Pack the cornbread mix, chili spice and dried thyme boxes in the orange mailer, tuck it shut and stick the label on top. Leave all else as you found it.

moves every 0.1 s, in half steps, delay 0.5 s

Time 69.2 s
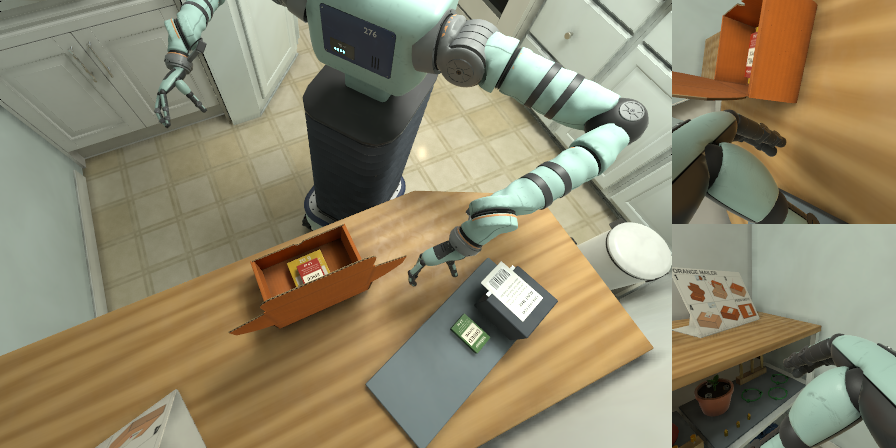C567 R403666396537567436429476434080t513490603i518589604m503590605e417652512 L555682295517590460598488516080t513507604i518415605m504414605e630621354

L539510441494464504500
L549502438494466504500
L555498437494470504500
L544496450496478502500
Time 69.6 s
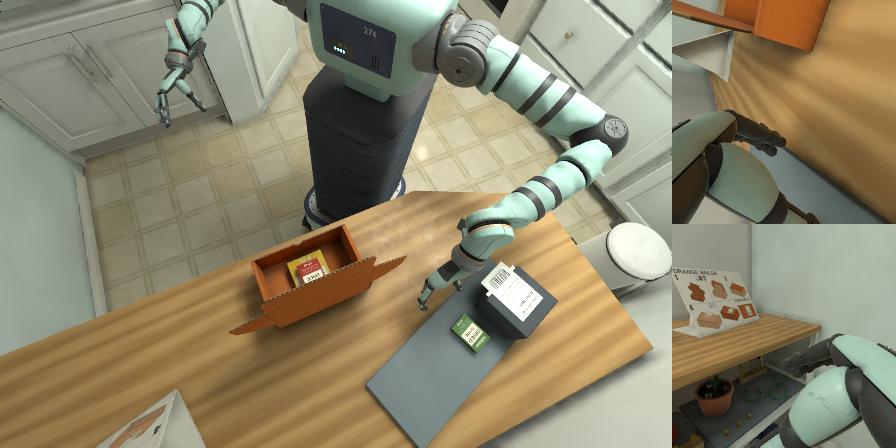C567 R403666397537567436429476434080t513490603i518589604m503590605e418652512 L560687285524589462590494542080t513507604i518415605m504414605e628631353

L529494466498484502500
L517494483
hold
hold
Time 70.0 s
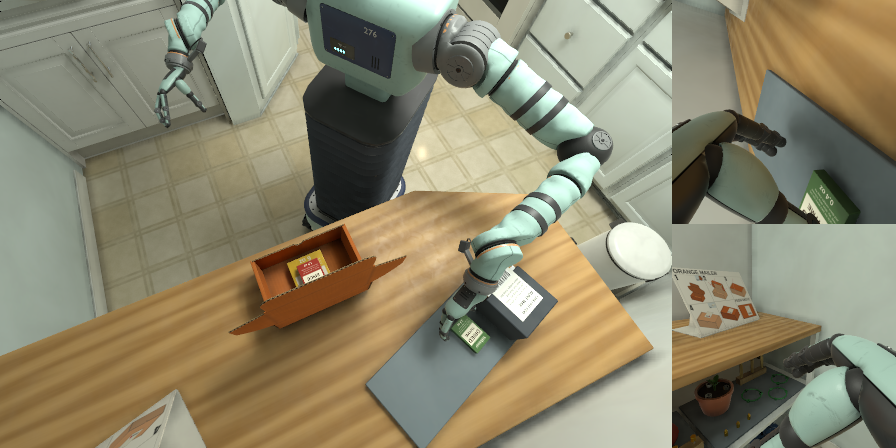C567 R403666396537567436429476434080t513490603i518589604m503590605e418652512 L570689271530589466577498564080t513507604i518415605m504414605e626638352

hold
hold
hold
hold
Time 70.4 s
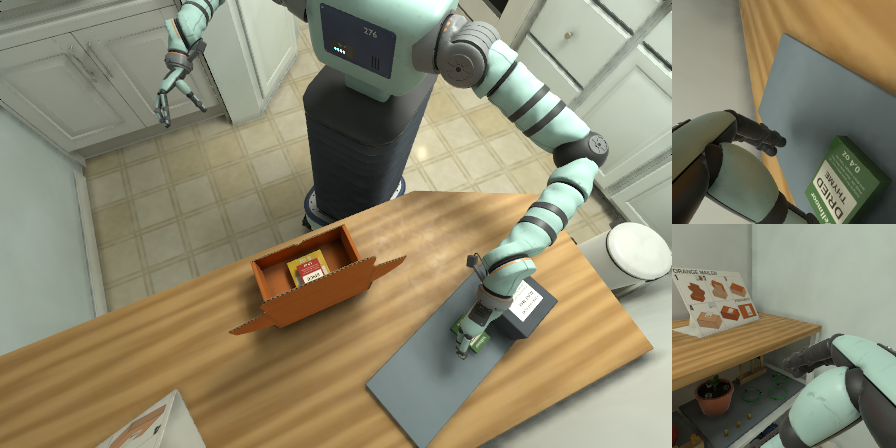C567 R403666396537567436429476434080t513490603i518589604m503590605e418652512 L576689265532589469570500571080t513507604i518415605m504414605e624639351

L498496504
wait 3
L509512507t500494500i500503500m500506500
L517526513t500488500i500509500m500512500e507518515
L513530511500502498500t500488500i500510499m500513500
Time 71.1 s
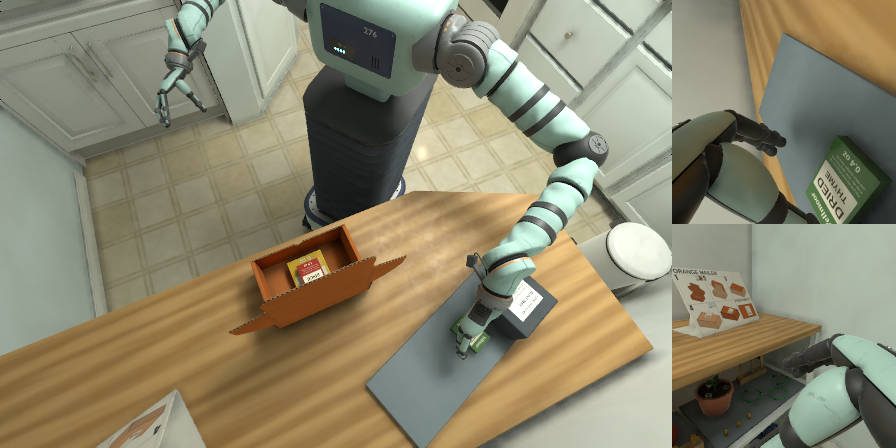C567 R403666396537567436429476434080t513490603i518589604m503590605e418652512 L575689265532589468570500571080t513507604i518415605m504414605e624639351

L507528507t500489499i500509499m500512500
L502522504t500489500i500511500m500510500
L500514502t500494500i500506500m500505500
L500506502t500500501i500505500m499500500
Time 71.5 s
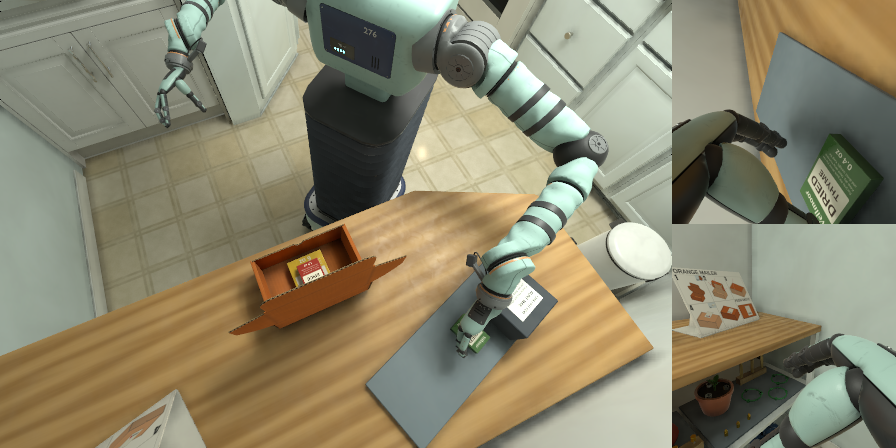C567 R403666396537567436429476434080t513490603i518589604m503590605e418652512 L576691266532589468570500571073t513503605i518417606m504418605e625639351

Lt501496500i500501500m500501500
Lt501489499i500505500m500504500
Lt502482497i500509499m501506499
Lt501482497i500510499m500507499
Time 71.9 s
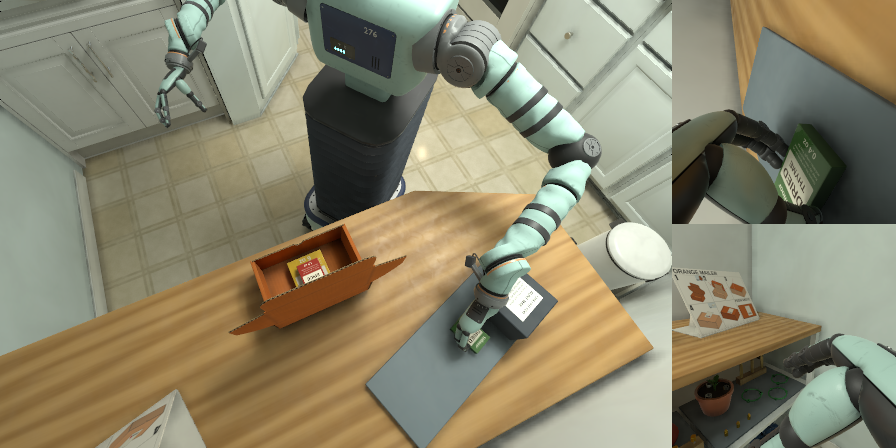C567 R403666397537567436429476434080t513490603i518589604m503590605e418652512 L578697267532589468571500570047t512491604i517431605m504432605e625644353

Li500511499m500508499
hold
hold
L490476495
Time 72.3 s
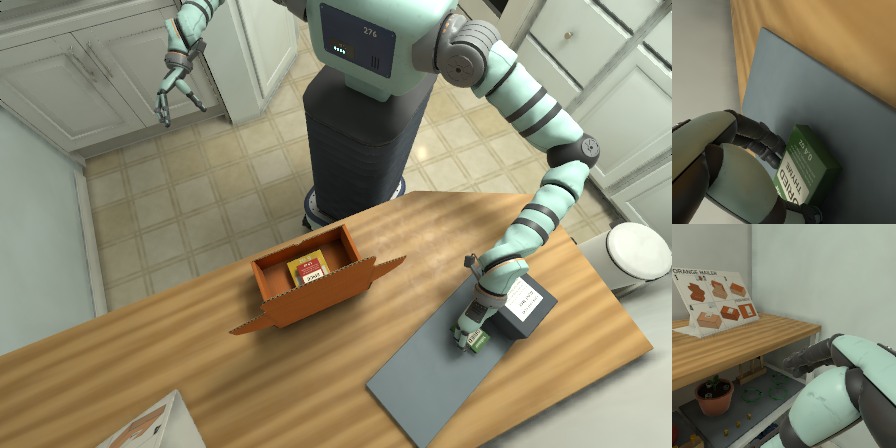C567 R403666397537567436429476434080t513490603i518589604m503590605e418652512 L578698267532589468571500570046t513490605i517431605m503431605e625644353

L473458492500502498500
L459470511502512498500
L451490534502524496500
L452500552504532496500
L459504561506536496500
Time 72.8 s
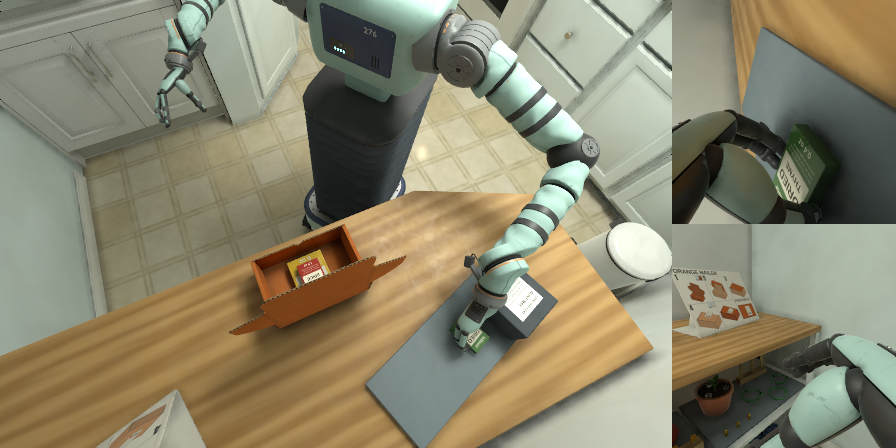C567 R403666397537567436429476434080t513490603i518589604m503590605e417652512 L577697267532589468571500570044t513489604i517432605m503432605e625644353

L463498561506536496500
L465486559506536496500
L466478557507538493500
L468474557507538493500
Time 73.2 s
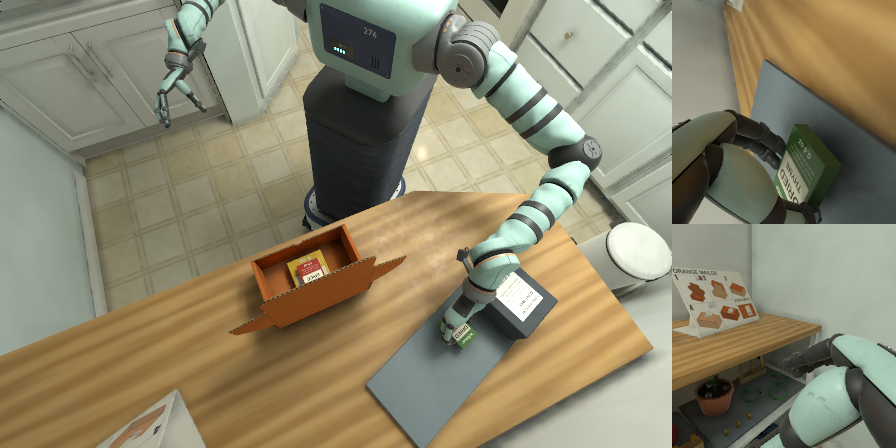C567 R403666396537567436429476434080t513490603i518589604m503590605e418652512 L568693270531588465579497561044t513489604i518432605m503432605e624642351

L468472555508538495500
L470470555508536497500
L470466555508536499500
L468466555508538499500
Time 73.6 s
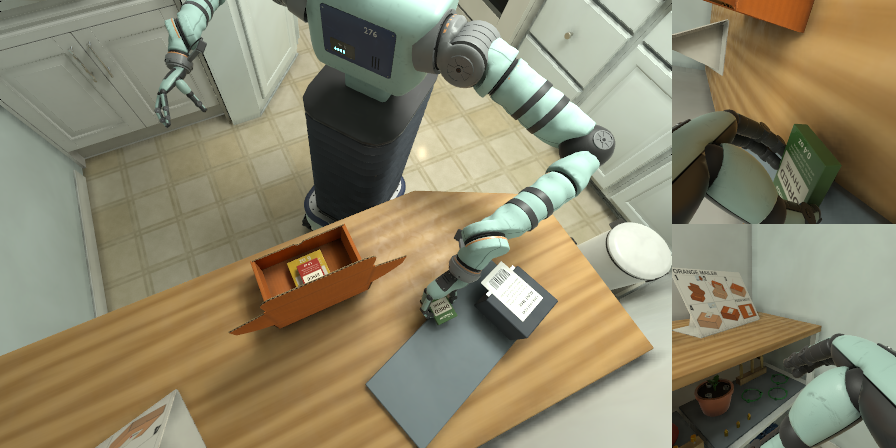C567 R403666397537567436429476434080t513490603i518589604m503590605e418652512 L559692283524589460593491537044t513489604i518432605m503432605e626637352

L464464555508538501500
L454462556506536504500
L436460555504530504500
L422462550502522504500
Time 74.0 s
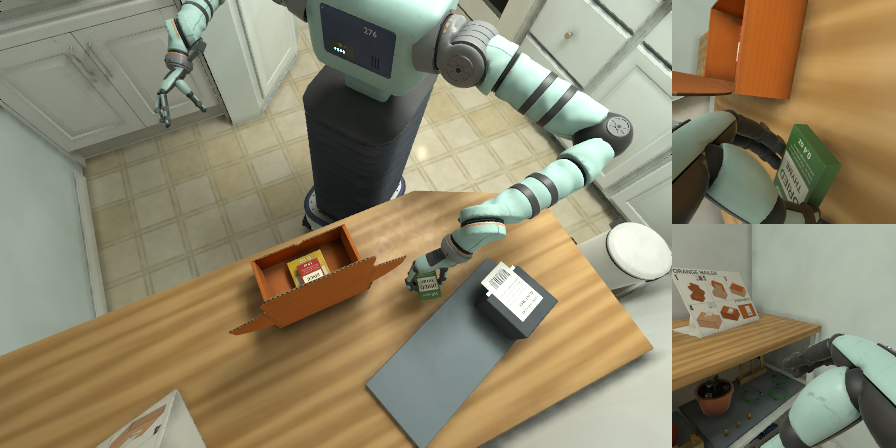C567 R403666396537567436429476434080t513490603i518589604m503590605e418652512 L552686295516590459599487509044t513489604i518432605m503432605e627628352

L408472533500506504500
L399480514498488506500e431570443
L404488498494474506500
L415496487493466507500t499483498m501508498
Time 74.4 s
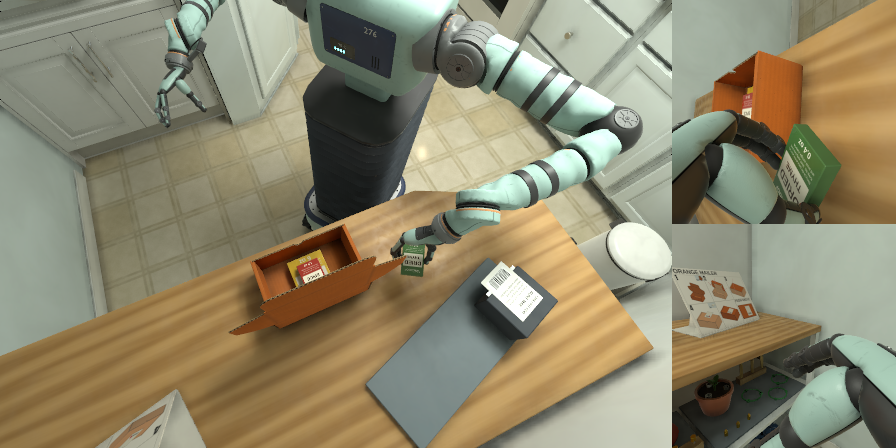C567 R403666397537567436429476434080t513490603i518589604m503590605e418652512 L542678307504592460597488481044t513489604i518432605m503432605e627623351

L424500482493462509500
L432502481493462509500
L436502479495462508500
L436502477494462506500
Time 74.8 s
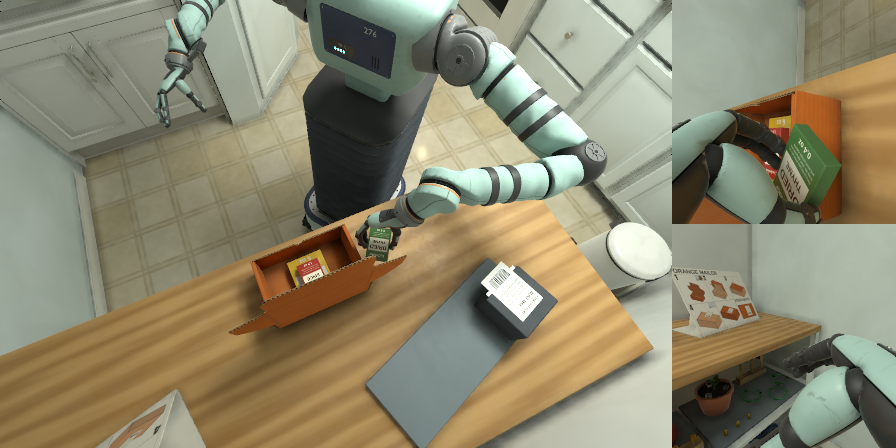C567 R403666396537567436429476434080t513490603i518589604m503590605e417652512 L521674313502591460598490482044t513489604i518432605m503432606e616633341

L438504477494464506500
L442504479496468506500t502482497
L457502483496474504500
L471502490498482502500
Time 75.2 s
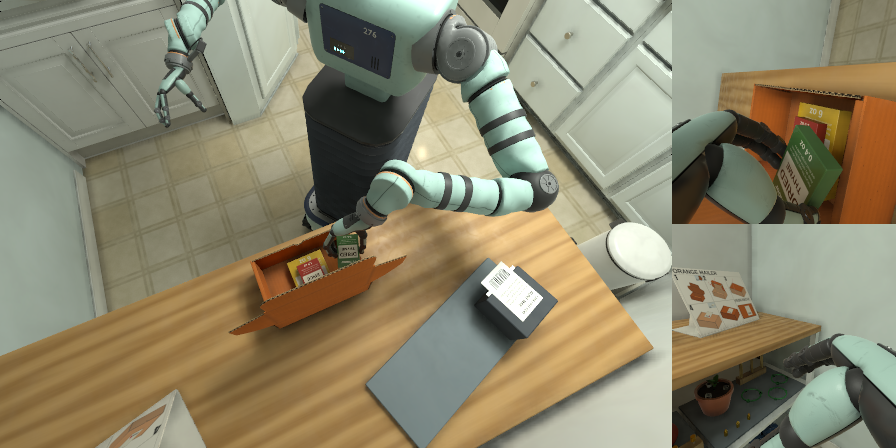C567 R403666397537567436429476434080t513490603i518589604m503590605e418652512 L505674309509590457599495510044t511490605i518433605m504432605e598644332

L488502495
hold
L504496500498498502500
hold
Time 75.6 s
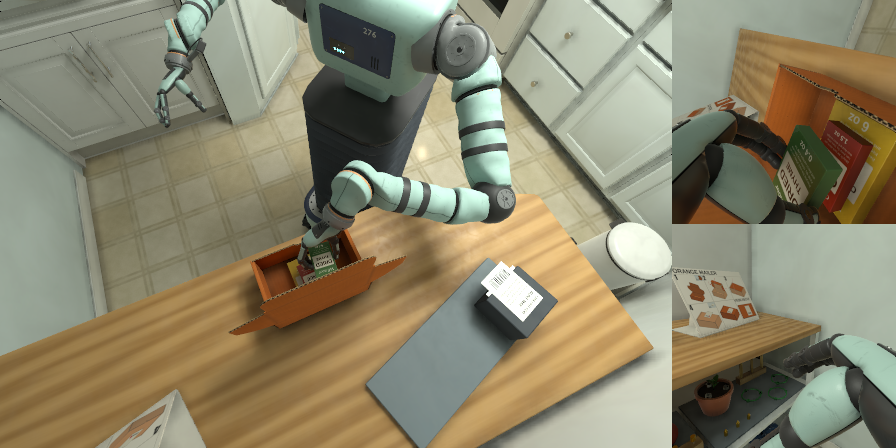C567 R403666397537567436429476434080t513490603i518589604m503590605e418652512 L491675304517589458594499535044t511490605i518433605m504432605e580649328

L502498502500500500500
L502500500
L497508486
L494520476
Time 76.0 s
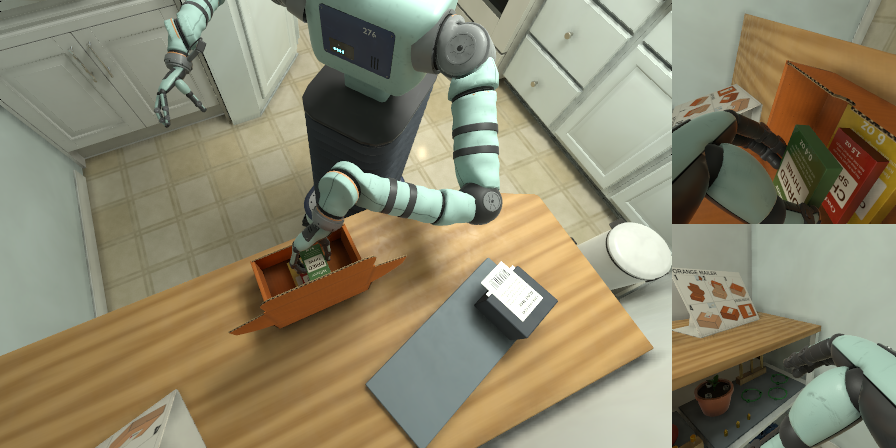C567 R403666397537567436429476434080t513490603i518589604m503590605e418652512 L488676303519589458591500540044t512489604i518433605m504432605e573651328

L494534480
L497544488
L500540496t503482498
L502530500
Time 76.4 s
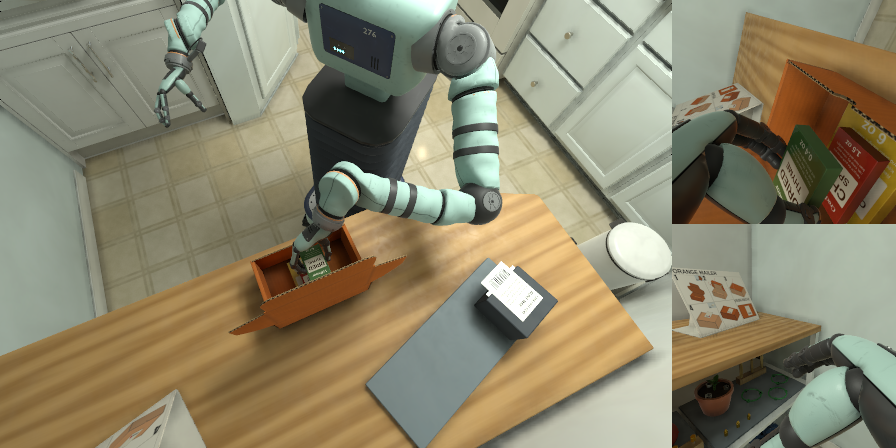C567 R403666397537567436429476434080t513490603i518589604m503590605e418652512 L488676302519589458591500541044t512489604i518433605m504432605e573651328

L504520502
L504512502
L502506502
hold
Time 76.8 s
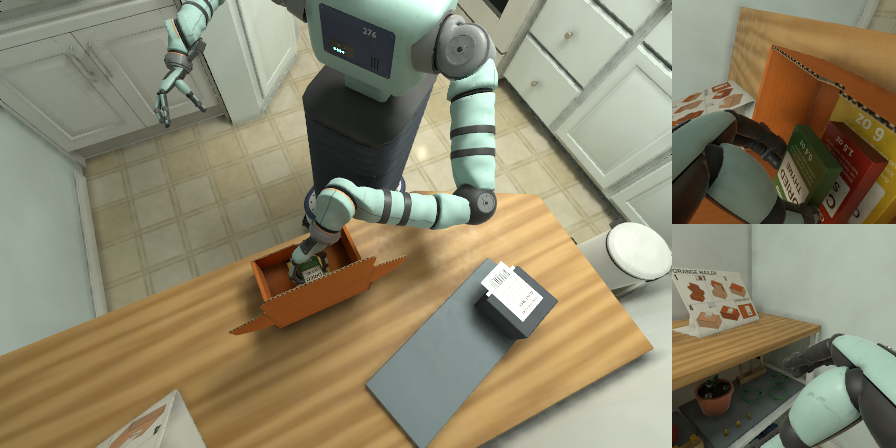C567 R403666397537567436429476434080t513490603i518589604m503590605e418652512 L486685298519589459591499541044t512490605i518433605m504432605e572654329

hold
L502496500t500487498i500507499m500505499
Lt500495500i500502500m500502500
L502494500t500501500i500499500m500499500
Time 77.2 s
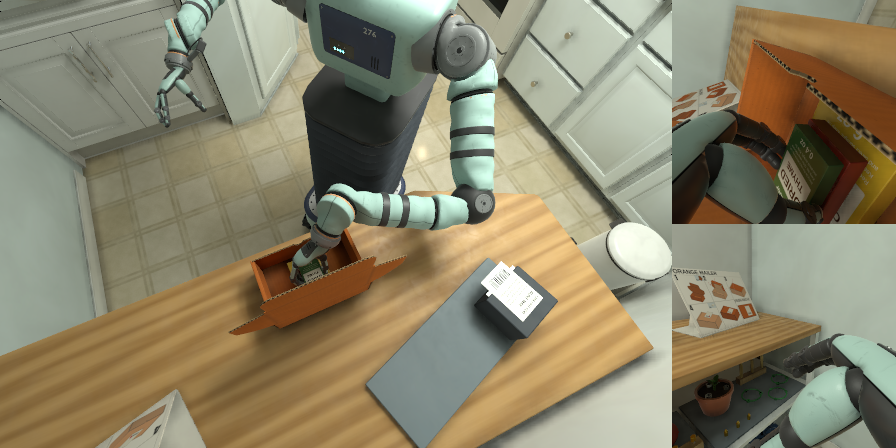C567 R403666397537567436429476434080t513490603i518589604m503590605e418652512 L486689298519589458591500541044t514490605i518433605m504433605e573657330

L502488502t500501500i500499500m500499500
L502466502t500501500i500498500m500498500
L504444506498500502500t500502500i500498500m500498500
L512432521489500507500t500505500i500495500m500495500
L521430538479500512500t500507500i500493500m500493500
L526440550473498516500i500494500m500494500
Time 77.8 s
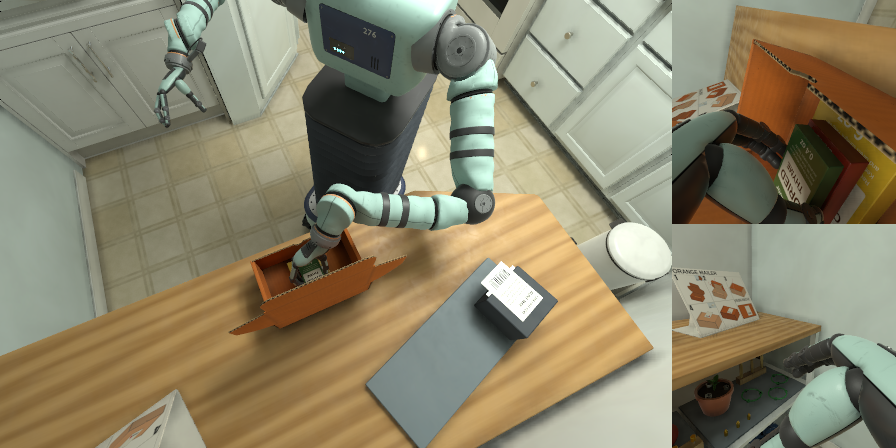C567 R403666397537567436429476434080t513490603i518589604m503590605e418652512 L486689298519589458591500541048t513491605i518431605m504431605e573656330

L528452554471498516500
L528458550471498516500
L524462546473498514500
L519472537479498510500
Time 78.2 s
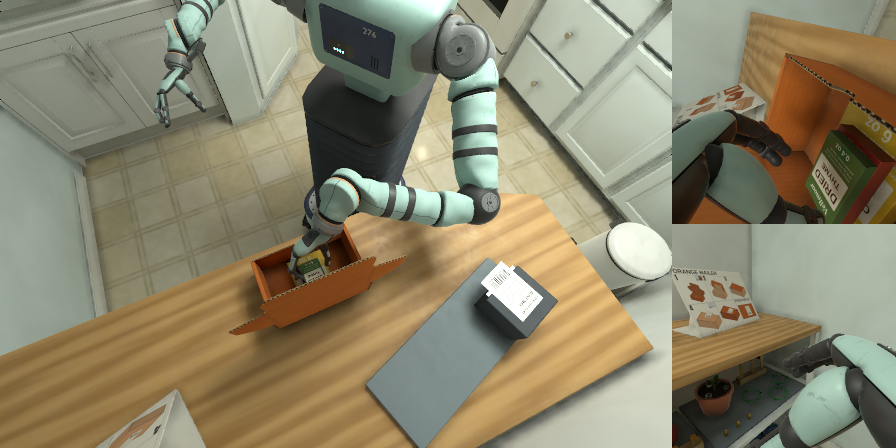C567 R403666397537567436429476434080t513490603i518589604m503590605e418652512 L488677301515587453591506541055t513495605i518427605m504427605e574653329

L512482525487500507500
L507490513494500504500
hold
hold
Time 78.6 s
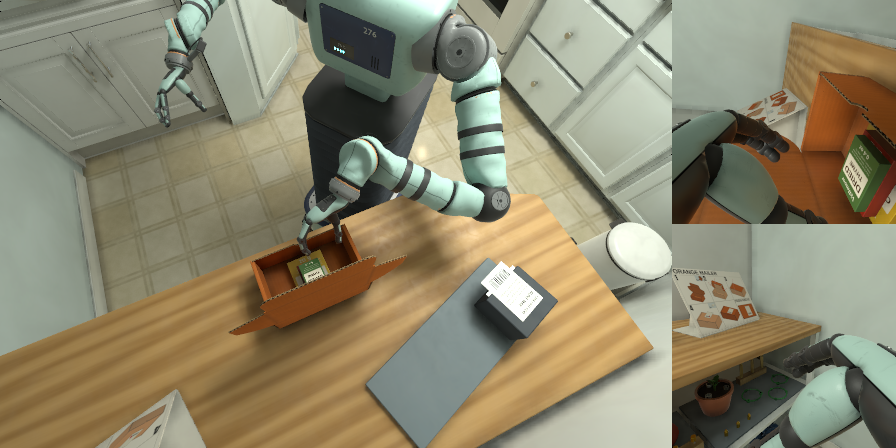C567 R403666397537567436429476434080t513490603i518589604m503590605e418652512 L493666311506576436589526538064t513499605i518423605m504423605e581656331

hold
hold
hold
L504496500
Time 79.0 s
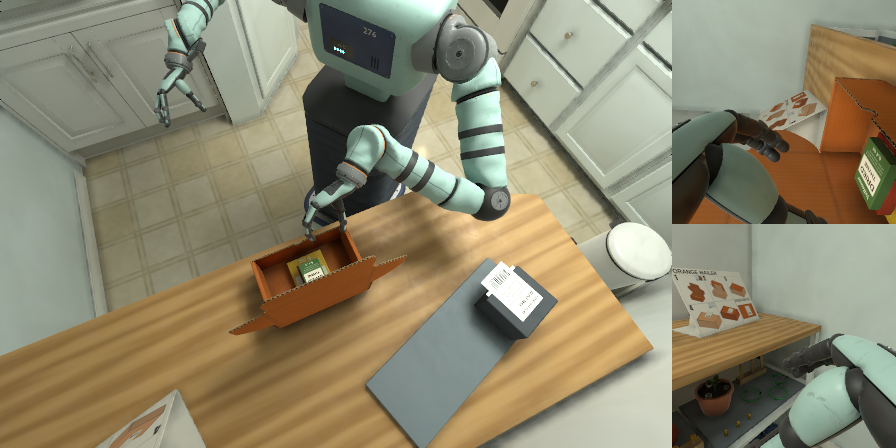C567 R403666397537567436429476434080t513490603i518589604m503590605e418652512 L495663316502571429587533536064t513499605i518423605m504423605e582659333

hold
hold
L502498502
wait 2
B500496505
B501490514
B502484524
B503477534
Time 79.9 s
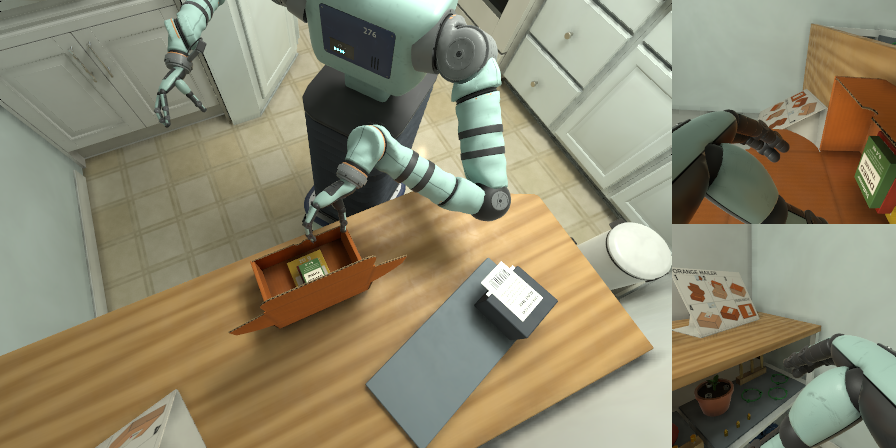C567 R403666397537567436429476434080t513490603i518589604m503590605e418652512 L495663316503571429587533536064t513499605i518423605m504423605e583659333

B504471543
B505465551
B507460559
B508456565
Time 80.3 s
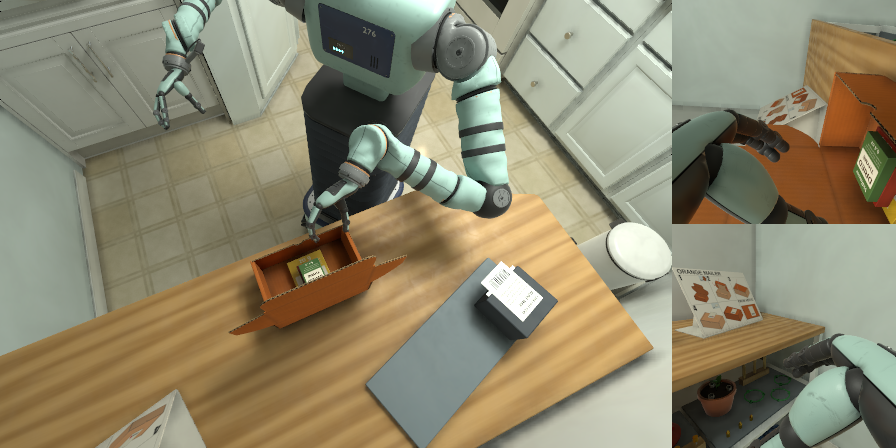C567 R403666394539567437431476432080t513490603i518589604m503590605e414652511 L497663316504571430586533539064t513499605i518423605m504423605e583659335

B508453570
B508450574
B509448577
B509447579
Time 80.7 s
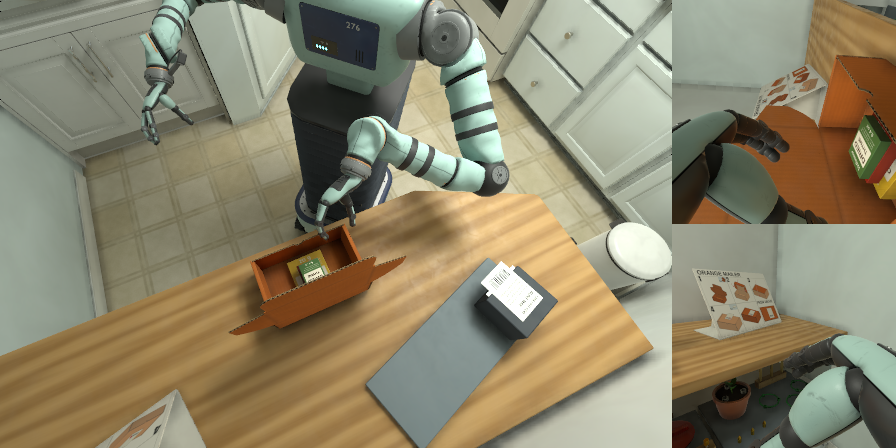C567 R398666385546567442439476424080t513490603i518589604m503590605e395652501 L501663318513571431581533549064t513499605i518423605m504423605e584659348

B509447578
B510447577
B509449575
B508452571
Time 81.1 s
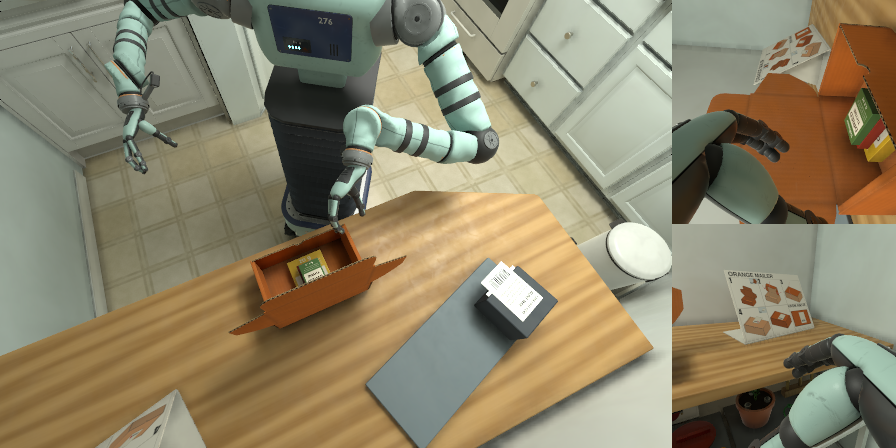C567 R392666363559567455459476412080t513490603i518589604m503590605e365652479 L508663324529571436567533567064t513499605i518423605m504423605e583659370

B508456566
B507460560
B505465552
B504470544
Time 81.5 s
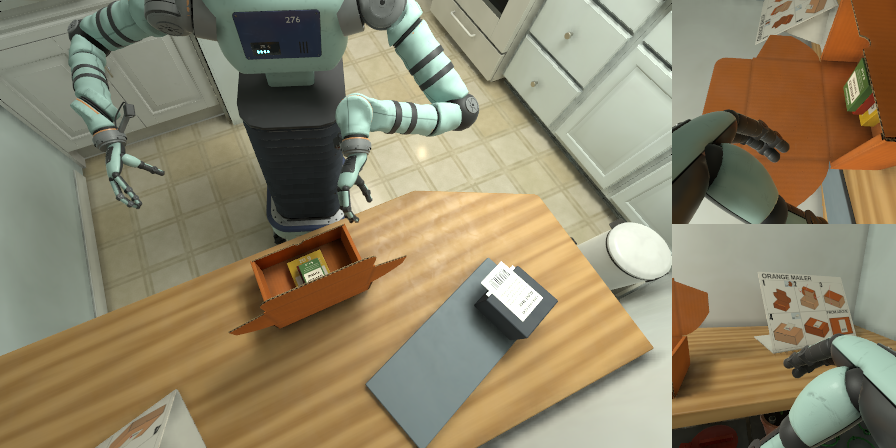C567 R392666341568567470481476405080t513490603i518589604m503590605e338652447 L514663331544571445549533581064t513499605i518423605m504423605e575659394

B504475536
B503482526
B501489516
hold
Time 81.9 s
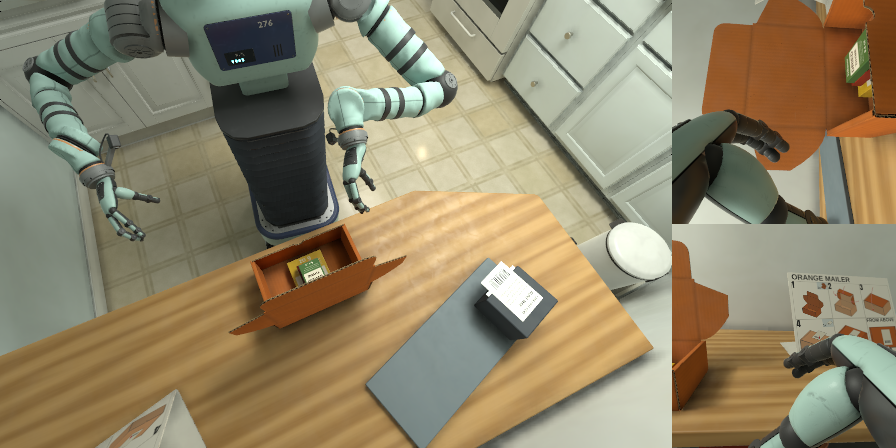C567 R396667324572567484501476403080t513490603i518589604m503590605e322652415 L518663337554571454532533589064t513499605i518423605m504423605e565658412

hold
hold
hold
hold
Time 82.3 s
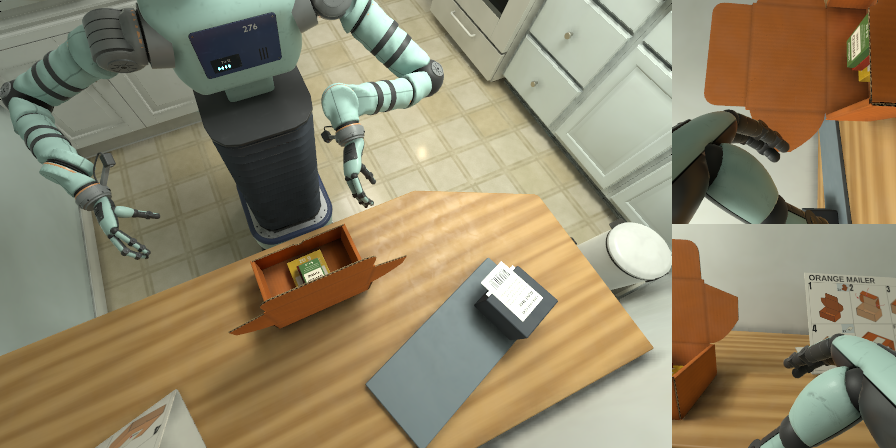C567 R399667315574567491510476403080t513490603i518589604m503590605e315652397 L519663340558571460523533592064t513499605i518423605m504423605e558658421

R510474495485498493500t500502501i500498501m500497500 L499494486497498516500t499499500i500502500m500503500
R525448492469498484500t500508501i500492501m500492500 L502492474495496535500t499493500i500508500m500508500
R535432489456498481500t500511501i500489501m500488500 L505490463494494547500t500490500i500511500m500512500
R541422489450496478500t500513500i500488500m500488500 L507486457492492555500t500490500i500511500m500512500
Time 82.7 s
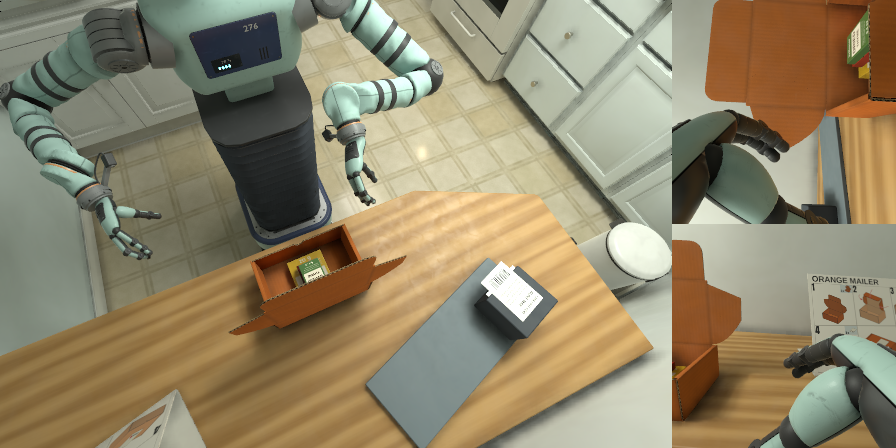C567 R400666315574567492511476403080t513490603i518589604m503590605e315652395 L520663341558571460522533592064t513499605i518423605m504423605e557658422

R541420491448496476500t500511500i500489500m500488500 L504480454492492557500t500491500i500505500m500505500
R542420497448496474500t500512500i500489500m500488500 L500476452491494559500t500492500i500505500m500504500e493500487
R541422505446496474500t500512500i500489500m500488500 L500470452490494557500t500498499i500504499
R539422513446496476500t500506500i500498500m500499500 L502466452490492557500i500502500
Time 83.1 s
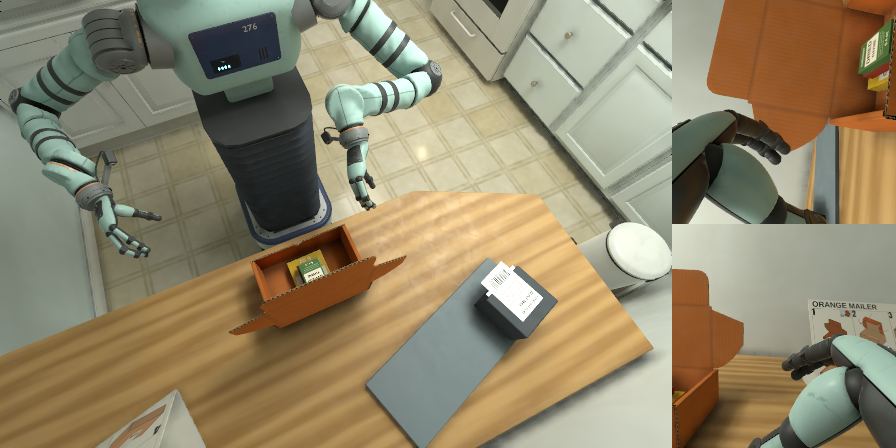C567 R403659313578560482509461409076t513495604i518583606m503584605e317656395 L519662337546579460514538591055t512496605i518428606m504428605e557659421

R542426523446496478500t501515498i500492499m500496499 L504462452490492557500t500498500i500502500
R546432528446494478500t500502500i500496500m500496500 L504458452490492557500t500491499i500505499m500503499
R559440531446492480500t500505499i500494499m500496499 L506454451490492557500t500499500i500501500m500501500
R573450530451492484500t501515496i500488497m500492498 L508448449490492557500t500501500i500498500
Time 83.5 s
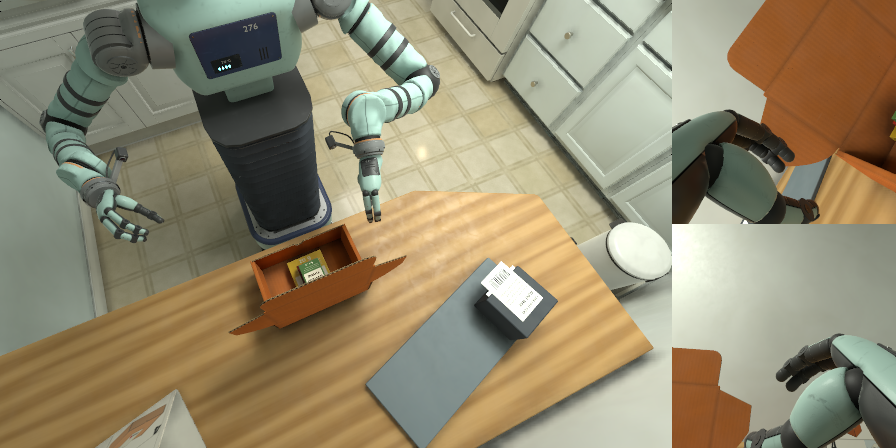C567 R411643310587538468503431427050t513508605i518570606m503570605e326669391 L519659327515589458493544590037t513486605i518436606m504436605e555660419

R588474519467492493500t500498500i500501500m500499500 L512446449490492557500m499499500
R597500504486492503500m500501501 L516444451490492557500
R595522488505494512500t499490502 L518442452492492555500m500499500
R588540477522494518500 L519444456492492551500
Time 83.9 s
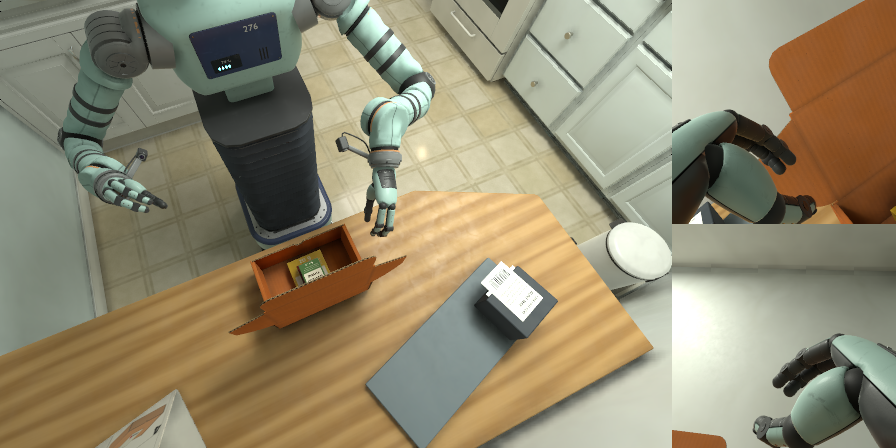C567 R421627314592509461492408461030t513520604i518562605m503564605e334675384 L518652315479585453469540586030t513483604i518440605m504439605e551660413

R580552474534494523500 L514454469493494539500
R574560472542496527500 L509468481496496524500
R566568477546496528500 L505484492497498512500
R559572481550494528500 L502492500
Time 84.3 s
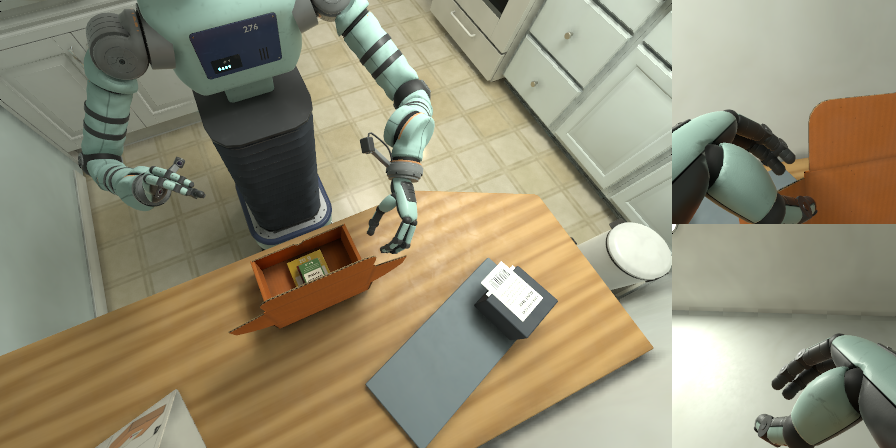C567 R442622317594495466489402484028t513520604i518560605m503561605e348680371 L520638302444563445447524581032t513483604i518438605m503439605e547659406

R551576486552496528500
R544574493553496530500
R534574501554496528500
R529570508554496526500
